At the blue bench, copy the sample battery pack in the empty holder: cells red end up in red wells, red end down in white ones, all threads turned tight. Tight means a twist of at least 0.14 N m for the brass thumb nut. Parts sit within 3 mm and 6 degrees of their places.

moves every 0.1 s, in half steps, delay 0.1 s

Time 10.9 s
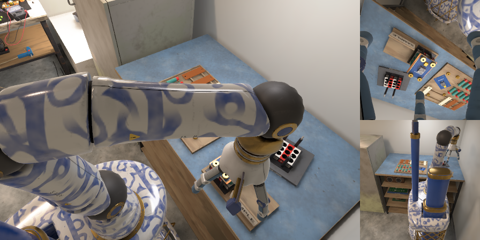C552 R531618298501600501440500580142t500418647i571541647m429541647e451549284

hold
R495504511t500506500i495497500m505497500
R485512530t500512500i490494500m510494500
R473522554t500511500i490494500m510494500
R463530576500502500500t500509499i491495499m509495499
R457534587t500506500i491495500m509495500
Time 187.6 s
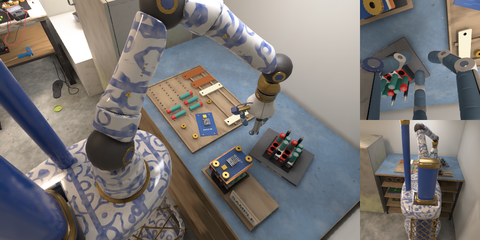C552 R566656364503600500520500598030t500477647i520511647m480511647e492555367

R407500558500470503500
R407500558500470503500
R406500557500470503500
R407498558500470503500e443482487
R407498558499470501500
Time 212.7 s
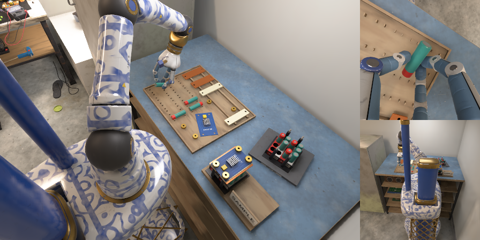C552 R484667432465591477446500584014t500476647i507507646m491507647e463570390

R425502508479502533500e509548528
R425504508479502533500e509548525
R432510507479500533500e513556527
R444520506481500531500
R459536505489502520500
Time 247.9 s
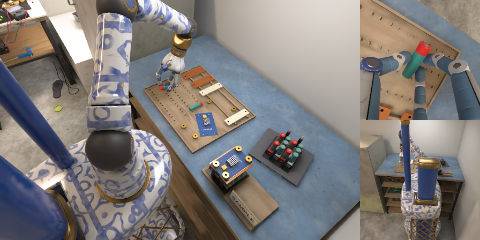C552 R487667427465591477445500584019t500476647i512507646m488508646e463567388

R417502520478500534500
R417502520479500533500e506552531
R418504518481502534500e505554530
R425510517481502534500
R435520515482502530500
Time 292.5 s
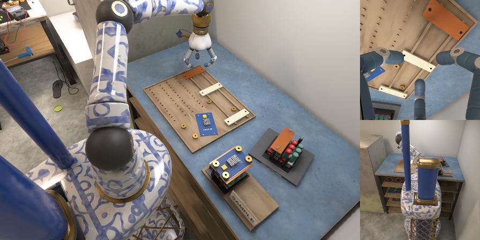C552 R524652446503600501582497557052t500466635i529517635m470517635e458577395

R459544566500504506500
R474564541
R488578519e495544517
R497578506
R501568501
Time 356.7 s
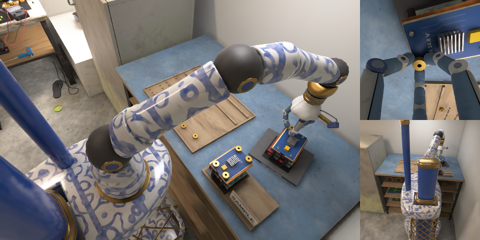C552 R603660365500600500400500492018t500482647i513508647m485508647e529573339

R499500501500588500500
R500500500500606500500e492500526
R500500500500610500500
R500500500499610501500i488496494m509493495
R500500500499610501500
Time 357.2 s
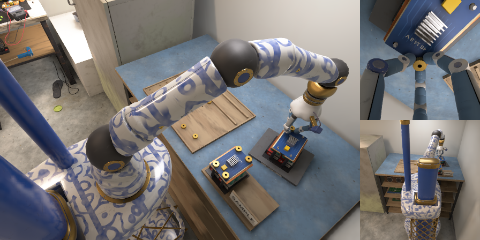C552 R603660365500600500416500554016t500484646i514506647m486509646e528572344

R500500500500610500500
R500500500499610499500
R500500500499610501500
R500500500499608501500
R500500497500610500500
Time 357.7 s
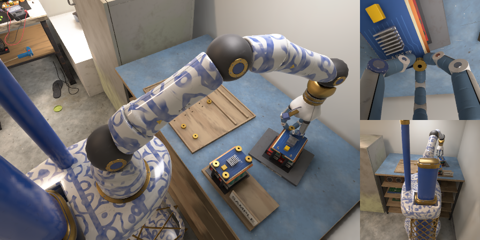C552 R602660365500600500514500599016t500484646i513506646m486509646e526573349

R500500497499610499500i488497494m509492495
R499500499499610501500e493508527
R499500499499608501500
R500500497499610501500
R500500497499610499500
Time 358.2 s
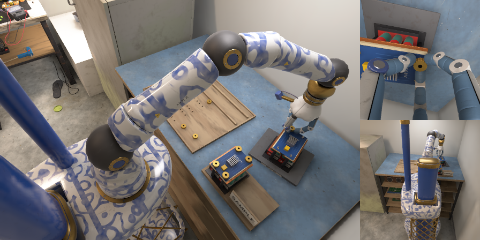C552 R602660365500600500588500548016t500484646i513508646m486509646e524575355

R500500497499610499500
R500500497499610501500
R500500497499608501500
R500500497497610500500
R499500496499610499500
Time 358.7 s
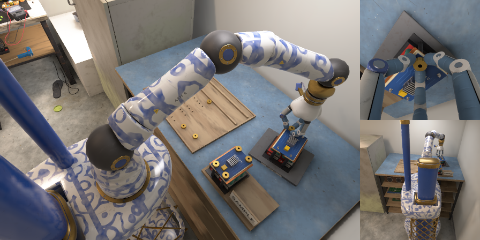C552 R603660366500600500580500440016t500484646i514507646m486508646e523577360

R499500496500610500500e495514520
R497502497499610501500i487497494m508491495
R499502499499610501500
R497500497499610501500
R497502497499610501500t500506497i490498496m507494496
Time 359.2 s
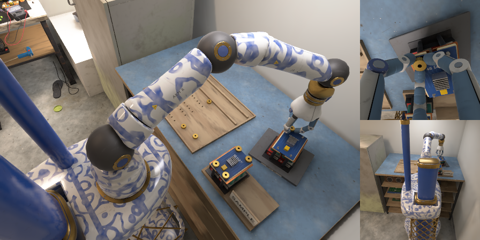C552 R603660365500600501489501401016t500484647i513507646m486508646e522581364

R499502499497610500500t500502499i497499499m503498499
R499500499497594500500t500500499i501500500m500501500
R499502499500518500500t500499500i502501500m499501500
R499502499500434500500t500499500i502502500m498501500e500494497
R497500500500398500500t500498500i502502500m498501500
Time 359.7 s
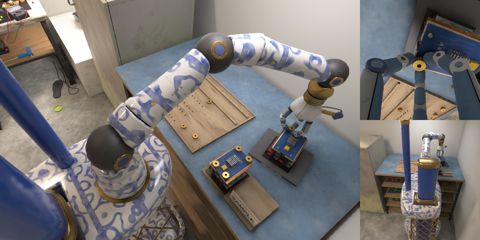C552 R603660365500600500424500434019t500482647i514507646m484509647e522583367

R499500501501390501500t500498499i504502500m498502499
R501500499503390500500t500498500
R503500500501390499500i503500500m502503499
R501500499501390499500i503499501m504503499e501490487
R503500494500390500500m507508499
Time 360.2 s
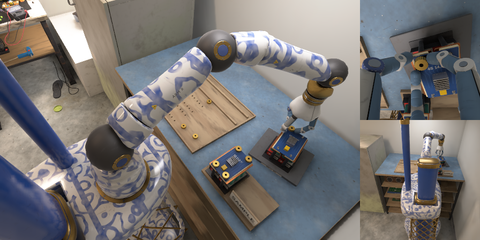C552 R602660366500600500515500401028t500479647i518510646m476504646e522579363

R504500493500390500500m508512500
R501500499501390501500m503504501
R503502497500390500500i499500500m501506502
R501500499503390500500m499501501
R499500501503390500500
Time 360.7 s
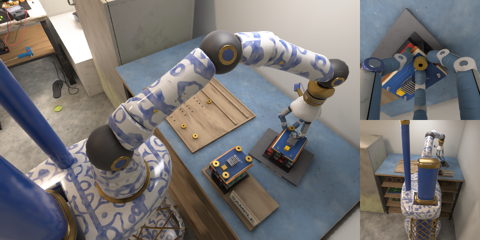C552 R603660365500600500593500463026t500479647i520509647m483510646e524577358

R500500500500390500500m499501501
R501500501500390500500e504496487
R501500499500390500500t500502499m499501501
R506502491500390500500m502502500
R510502484500390500500t500505498m506502500
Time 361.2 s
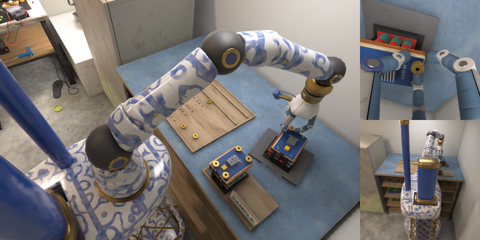C552 R601660367500600500585500553031t500475648i519510646m478509647e524574354

R517502477499388499500t500506497m510501499
R524500476500386497500t500505498m511499498
R504502496501386501500t500501500m506499499
R496498504501388499500t500498501i500501500m501500500
R499498501501390499500e503496486
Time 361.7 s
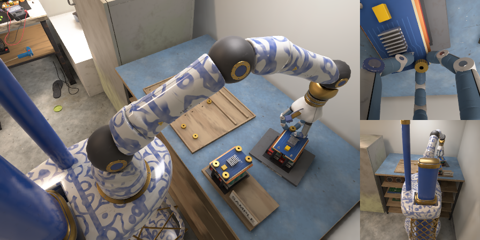C552 R603660364499600500488499599025t500481645i519510646m482511647e527573347

R501500499500390500500m499499499
R500500500500390500500m499500500
R500500500501392499500t500502500i498499500m502498500
R500500500501390499500t500504500i496498500m504498500
R499500501500398500500m504497500
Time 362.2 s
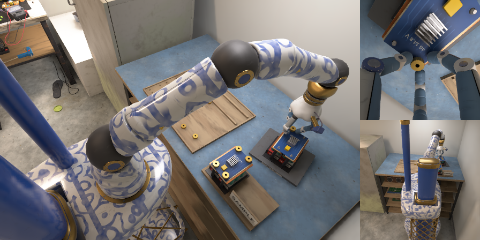C552 R603660365500600500408500540026t500479646i518510646m482510647e528573342

R499500501500436500500t500499500i496498500m504497500
Ri496497500m504497500
Ri496497500m505498500
Ri501500500m505498500
R500500500500508500500t500505499i496498498m504498498
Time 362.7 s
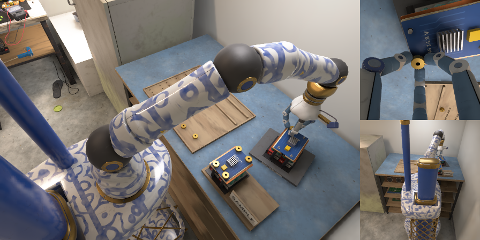C552 R602660365500600500400500492019t500478647i513508647m488507647e529573339

R501502501500546500500t500508497i492496495m507496495
R501502501500586500500i491495495
R501500501500606500500m507495495
R500500497499612501500t500508497i489495495m506495496
R498500490497612503500t500510496i486494494m505497497e493504527
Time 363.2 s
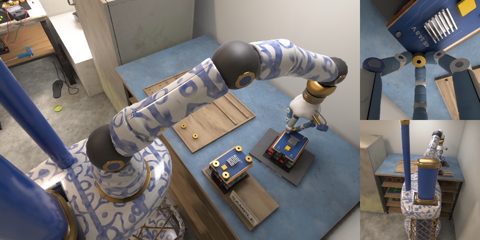C552 R603660367501600501410500543016t500478647i516507647m493504644e528573343

R494502483497614503500m504498498
R488502483497616503500t500509496
R493500490499614501500i497491497m505498498
R493500493499612504500t500508497i499491497
R491500494500612503500
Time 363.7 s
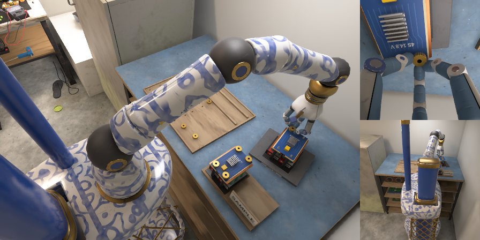C552 R605660366501600500482500598009t500481646i502510643m493503643e527574348

R491500497499610501500
R490500499499612501500
R490500502500610503500
R492500503501610501500
R493500504500610500500e492508526
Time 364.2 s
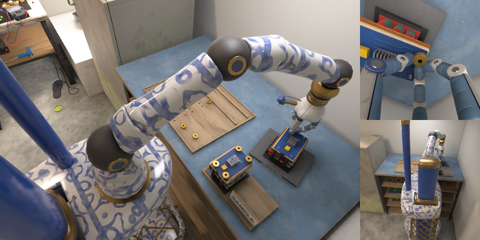C552 R605660364501600500576500565009t500482646i502511643m493503644e526576352

R493500507500610500500
R494500509500610500500
R496500510500610500500
R499500510500610500500
R500500511501610499500
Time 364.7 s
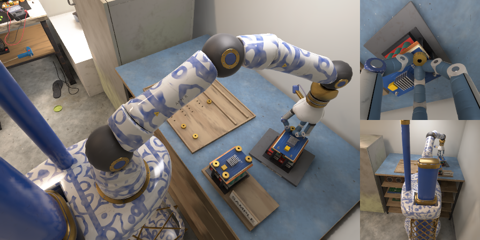C552 R604660363500600499591500458008t500482646i503510643m493503644e525578358

R502500510501610499500
R503500508499610499500
R506500508499610499500
R506500508499610499500i501491498e495516523
R507500504499610499500e495518523
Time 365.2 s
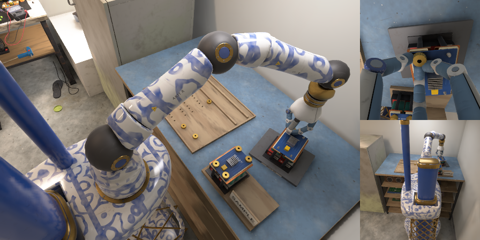C552 R602660364499600500520500402009t500481646i502510643m493503644e523580362

R507500504499612499500t500506497i501493499m506498497
R507500501499612499500t500502499i500497500m502499499
R510500498499596499500t500499500i500500499m499500500
R511500497499518499500t500498500i501500499m499500500
R511500497499436499500t500498500i503500500m499500500
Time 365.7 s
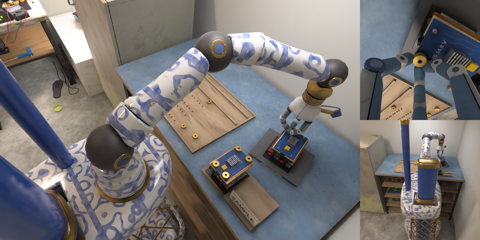C552 R602660366499600501422500437012t500481646i501512643m491504645e522583367

R508500497501398499500t500498500i504499501m500500499
R507502498501388499500t500497500i506499501m500500499e504492487
R504502501501388499500t500499500i506499501m501500498
R503500503501388499500t500501500i506498501
R503500500501388499500i504497500m503500498
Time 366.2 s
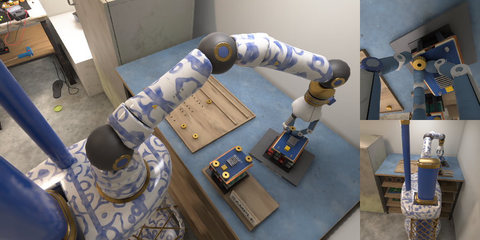C552 R603660365500600500493500400021t500477646i505516643m485506645e523581364

R501500501500388500500m504500498
R501500501500388500500i502497500m505500498
R501498501503388500500i501497500e504492484
R501500501503388500500i500496500m506501499
R500500503501388501500i499496500
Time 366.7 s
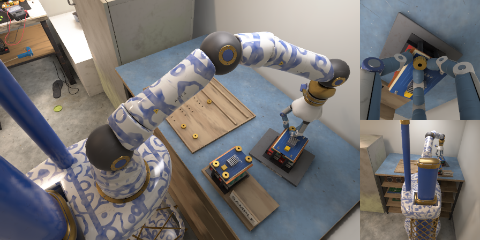C552 R603660365500600500583500444020t500479646i509514644m486505644e524578359

R499500501501388501500i498497499m506500498
R500500503503388500500m506500498
R499500501501388499500i497496499m506500498
R499500499500388500500i497497499m508499497
R503500491500388500500t500506498i498500500m512496496
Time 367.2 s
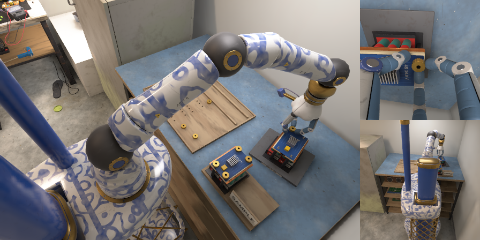C552 R603660367500600501591500542025t500474648i508512643m482509646e525575354

R508502483500388500500t500508497i499502500m515494495
R517500477500386497500t500508497i500502500m512492494e508500480
R514502483501386499500m507494496
R500498494500386497500t500499500m502489497
R499498496499388499500m501488497
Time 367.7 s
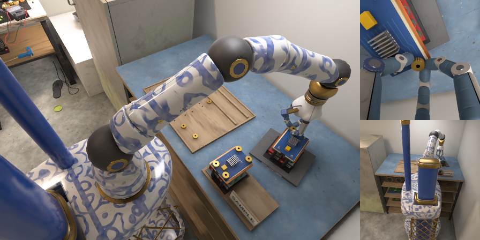C552 R604660365500600501510499599017t500481645i507513644m494513643e527574349

R501500496500388500500m501488497
R501500496500388500500m502489497
R500500494501390499500t500501501
R501500496501390499500t500499501i507495504m498497501
R501500496500390500500i505494503m497501501
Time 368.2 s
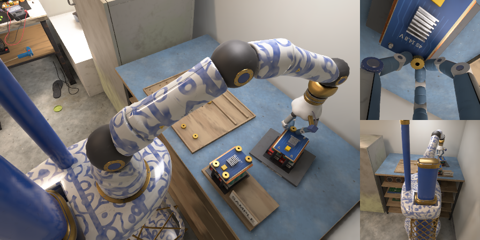C552 R603660366500600500425500566017t500478646i507513643m489507645e528573343

R501500496500398500500i505496503
R501500499500436500500t500504498i499496498m503500499
R501500501500476500500t500508497i494495496m508496497
Rt500509496i491493494m511495495
Rt500505499i495494497m506497498
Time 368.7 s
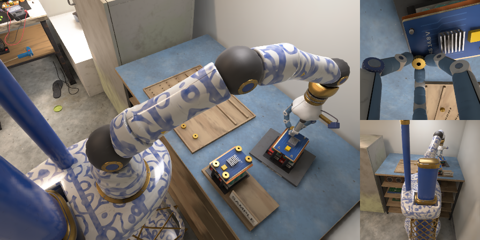C552 R603660365500600500400500492018t500480646i512509646m487507645e530574339

R500500500501510499500t500506498i492492495m508495496
R500500500500550500500t500510496i488490492m512492493
R500500500500592500500t500511495i486490491m513492492e493498524
R503500500500612500500
R501500499499614501500
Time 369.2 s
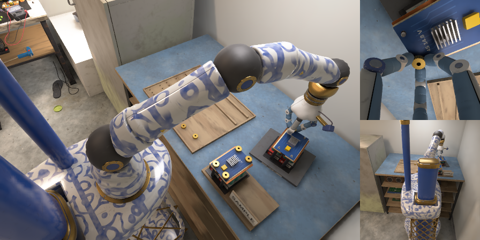C552 R603660365500600500402500517015t500481646i512508646m490507645e529573342

R501500499499614501500m511491493
R500500497497616500500i486492492
R500500497499616501500
R499500496500616500500
R497500497499616501500i488491492m513491492
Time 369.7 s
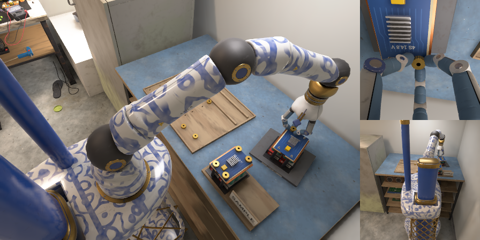C552 R604660365500600500480500598015t500481646i511509645m489507645e528574347

R497500497499616501500
R497500497499614501500
R494500497499616501500e492506526
R494500497499616501500
R494500497499616501500m513489491
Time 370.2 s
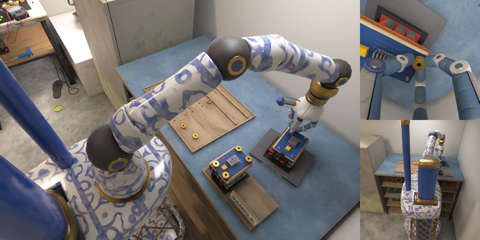C552 R604660365500600500570500571015t500482646i511509645m489507646e526576353

R494500500500616500500
R494500500500616500500
R494500500499616501500
R494500500499614501500
R494500503500614500500
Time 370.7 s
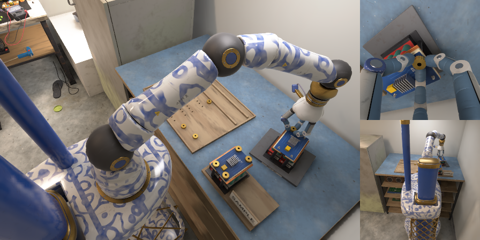C552 R604660364500600500591500459015t500482645i512510646m489507645e525578358

R494500503500616500500e493514524
R494500503499616501500
R496502504499616501500i486492492
R497500503500616500500
R499500504500608500500
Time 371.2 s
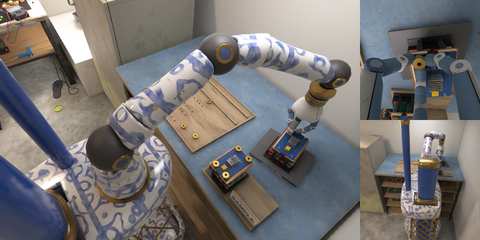C552 R604660364500600500518500402015t500482646i512509645m490507645e523581363

R499500504500574500500
R500500503500538500500
R500500503500522500500
R500500503500516500500
R499500501500512500500
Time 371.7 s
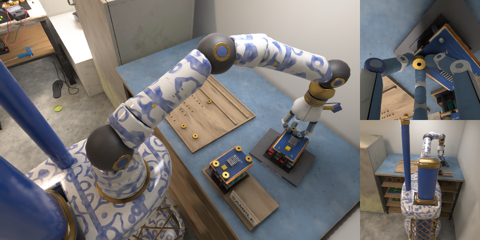C552 R603660365500600500448500415015t500482646i512509645m490507645e523583365

R499500501500508500500
R501500501500506500500
R501500501501506501500t501509496i488494494m510490493
Rt501510495i486493492m512488491
Rt501510495
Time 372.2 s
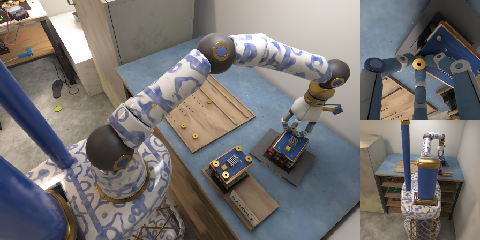C552 R603660365500600501440501420015t500482646i512509645m489507645e523583365

Rt501510495i487492493
Rt501510495
hold
R500500503500502500500
hold
R500500500500504500500
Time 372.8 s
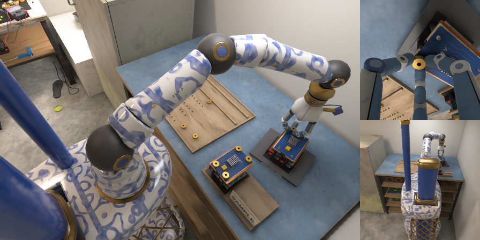C552 R603660365500600501439501421015t500482645i511509645m489507645e523583365

hold
R500500503499502501500
hold
hold
R499500504500532500500
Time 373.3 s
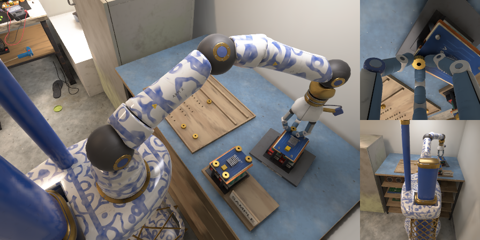C552 R603660365500600500437500422015t500482646i511509645m489506645e523583365

R500500506500560500500
R500500506500552500500
R500500506500532500500
R501500504500520500500
R501500504500516500500e499508507
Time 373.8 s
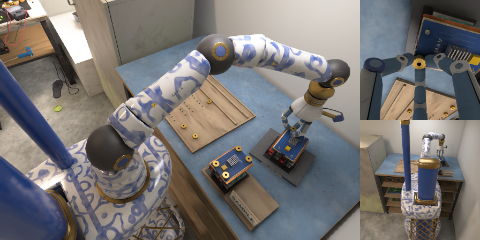C552 R603660365500600500414500449015t500482645i512509646m489506645e522584367

R500500503500512500500
R500500503500508500500
R500500503500508500500
R501500504500506500500t501511495i488493493
hold
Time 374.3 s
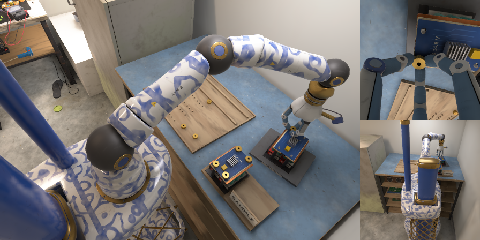C552 R603660365500600500409500459015t500482645i512509646m489506645e522585368

hold
R500500503503502500500
R500500503503504500500
R500500503500504500500
hold
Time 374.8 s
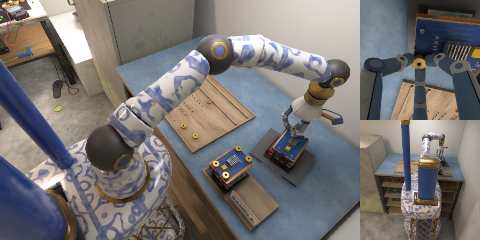C552 R603660365500600500407500463015t500482645i512509646m489507645e522585368

R500500503500502500500
Rt501510496m513489491
Rt501510495
hold
Rt501508496i491495495m510492493
Rt500503499i497498499m503497498
Rt500499500i501500500m499500500
Rt500499500i501500500m499500500
Rt500498500i501501500m498500500
hold
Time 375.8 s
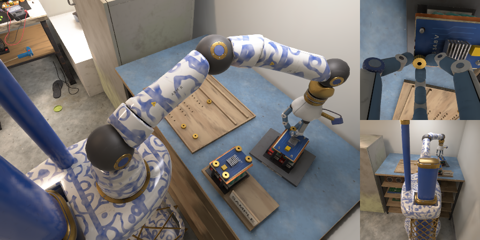C552 R603660365500600500407500464018t500480646i513510646m488508645e522585368

R500502500500492500500
R501502499500452500500t500501500
R503502497501410501500t500502500
R503500497503390500500
R503500497503386500500i502497500
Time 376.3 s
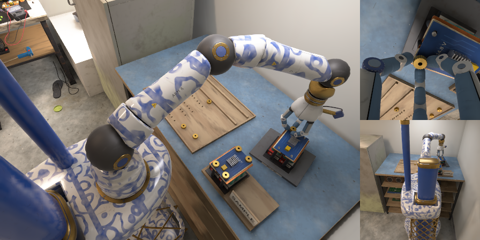C552 R603660365500600500432500427020t500480646i512513645m487507645e523584366

R500500500501386499500e501490490
R500500500501388499500i502497500
R500500500500388500500i502497500
R500500500500386500500i502496500
R500500503501388501500i501497500m502501499
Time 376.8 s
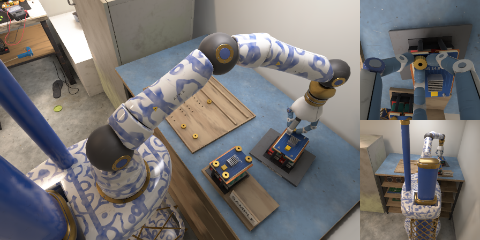C552 R604660365500600500521500402020t500481646i514511645m486507646e523581362

R500500503501396501500t500501501i504498501m499502501
R501502499501434499500t500503501i502499501m499503501
R501502499t500504501
Rt500505500i500501500
Rt500506500
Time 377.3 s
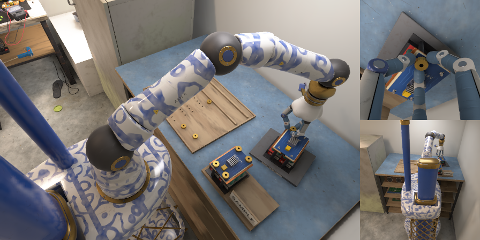C552 R603660365501600500580500440020t500484647i518510647m484508646e524578359

R501502499501500501500t500504500
Rt500505497i493496497m506498497
R501502499t500509494i487493494m512494494
R501502499500508500500t500513492i484491491m517491491
R497500497500548500500i485491492m516492492
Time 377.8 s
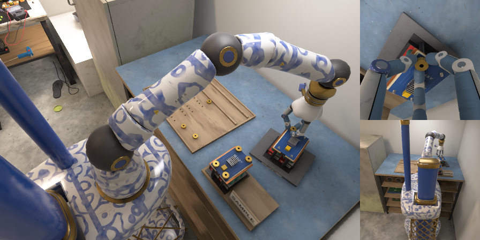C552 R603660365500600501580500440016t500487647i516509646m485507645e524578359

R496500496500592500500m515493492
R497500497499610501500i484493492m513492493e492512523
R499502499499606501500i482495491m510490493
R499500499499574499500t500512494i480498491
R497500497500540500500i478501491m509489493
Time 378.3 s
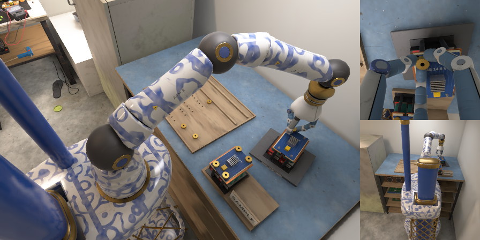C552 R603660365500600501511501401015t500487646i520503646m489509645e523580363

R499500496499524501500i477503491m509488493
R499500496499520501500i476505491
R497498494499514501500
R496498493500510500500i476507491m511489492
R496498493500508500500
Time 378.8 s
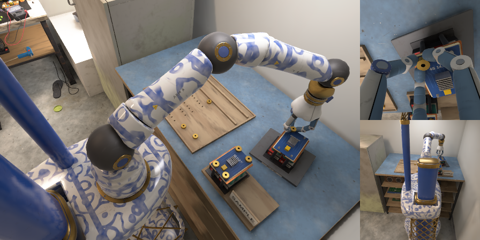C552 R603660366500600501492501400014t500488646i519502645m487506645e523581364

R496498493499506501500t501509495m511488492
hold
hold
R494498492499502501500t501507496i482502493m509492494
Rt500502499i495501498m503498498
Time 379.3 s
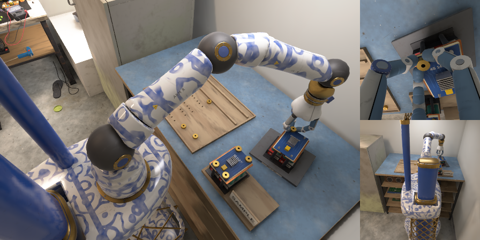C552 R603660366500600501489501401014t500489645i519502645m486504645e523581364

Rt500499500i500501500m500501500
Ri501502500m499502500
Rt500499499i501503500m498502500
Rt500499499i501504500m497502500
Rt500495500i503506501m496503501
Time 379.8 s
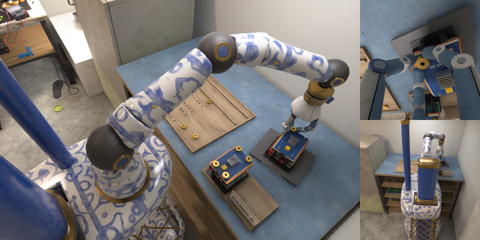C552 R603660365500600501488501401019t500485646i522500645m486505645e523581364

Rt500493500i503507501m497504501
Ri501512502m497504502
Rt500497500i500511501
Rt500499501i500509502
Ri500508501m499501500
